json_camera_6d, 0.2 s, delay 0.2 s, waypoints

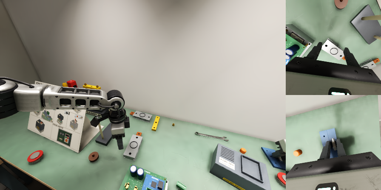R 631 281 510, 12 65 75, 95 16 -28, 20. L -100 199 502, 0 87 50, -17 -49 86, 71. Base. Camera 524, 0 -87 -50
{"right": {"position": [0.631, 0.281, 0.510], "rotation": [0.305, -0.741, 0.598, 0.945, 0.160, -0.285], "gripper": 0.020}, "left": {"position": [-0.100, 0.199, 0.502], "rotation": [-0.986, 0.087, -0.142, -0.167, -0.489, 0.856], "gripper": 0.071}, "base": [0.000, 0.000, 0.000]}

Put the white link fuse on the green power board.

{"right": {"position": [0.631, 0.281, 0.510], "rotation": [0.306, -0.741, 0.598, 0.945, 0.160, -0.285], "gripper": 0.000}, "left": {"position": [-0.099, 0.200, 0.502], "rotation": [-0.988, 0.082, -0.134, -0.157, -0.492, 0.856], "gripper": 0.071}, "base": [0.000, 0.000, 0.001]}
